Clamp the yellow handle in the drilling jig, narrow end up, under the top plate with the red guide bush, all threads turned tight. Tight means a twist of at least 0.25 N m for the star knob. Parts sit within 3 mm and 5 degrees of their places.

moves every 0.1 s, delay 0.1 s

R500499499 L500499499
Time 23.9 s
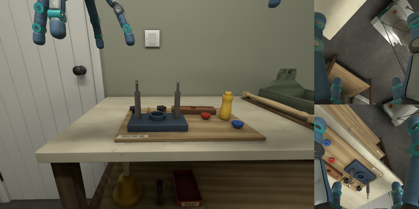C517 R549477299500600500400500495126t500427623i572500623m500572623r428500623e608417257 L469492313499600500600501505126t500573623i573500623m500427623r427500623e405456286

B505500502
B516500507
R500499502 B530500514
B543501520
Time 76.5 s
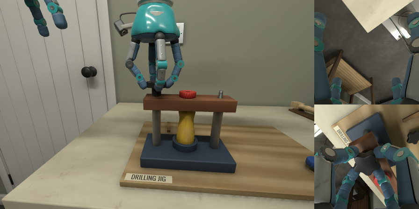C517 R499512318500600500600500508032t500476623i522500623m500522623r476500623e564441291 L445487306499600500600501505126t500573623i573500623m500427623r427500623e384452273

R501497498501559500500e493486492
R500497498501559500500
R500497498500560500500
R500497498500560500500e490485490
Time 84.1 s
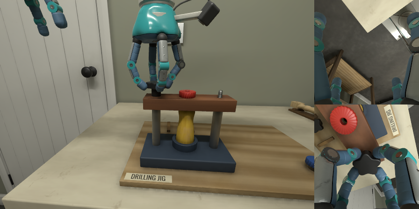C517 R499512318500600499401500487033t500480623i521500624m500526623r476500623e548423277 L445487306499600500600501505126t500573623i573500623m500427623r427500623e384452274

R499498500500477500500t500497499i502500499m500503499r497500499
R500498500499453500500t500493500i507500499m500505500r494500500
R500498500499443500500t500493501m500502501
R500499499500441500500i505500501r498500501
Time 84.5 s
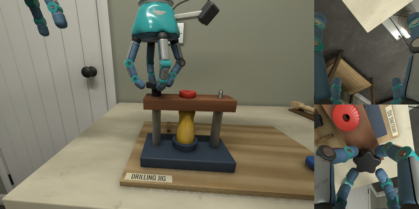C517 R499511318500600500408500461041t500475622i525500623m500529623r473500622e550424279 L445487306499600500600501505126t500573623i573500623m500427623r427500623e384452274

R501499499500441500500t500498500i502500500m500499500
R501499499500441499500
R500499499500441499500e509511509
R500499499500441500500
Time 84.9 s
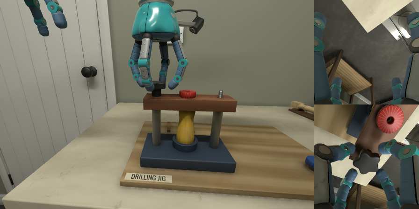C517 R499511318500600500473500404047t500470623i530500623m500530623r470500623e557430284 L445487306499600500600501505126t500573623i573500623m500427623r427500623e384452274

R500499498499441500500
R501499498499442500500
R500499499500441500500
R500499499500440500500e506510506
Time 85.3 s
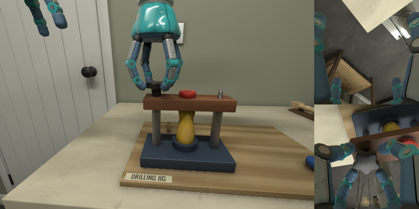C517 R499511318500600500558500418046t500470623i530500623m500530623r471500623e561435288 L445487306499600500600501505126t500573623i573500623m500427623r427500623e384452274

R500499499499441500500
R500499499499441500500
R500499499500441500500
R500498499500441500500
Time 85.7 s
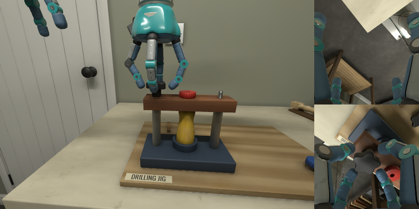C517 R499512318500600500600500495046t500470623i530500623m500530623r471500623e564441291 L445487306499600500600501505126t500573623i573500623m500427623r427500623e384452274

R500498499500441500500e503509504
R500499499499441500500
R500499498499441500500
R500499499500441500500
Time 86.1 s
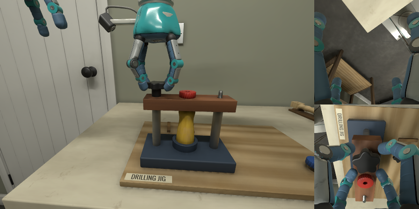C517 R499511318500600500566500575046t500470623i530500623m500530623r471500623e566446293 L445487306499600500600501505126t500573623i573500623m500427623r427500623e384452274

R500499499500442500500
R500499499499441500500t500504500i497500500m500496500r504500500e501506502
R500499499499441500500i496500500m500495500r505500500
R500498499500445500500t500504500i496500500r505500500
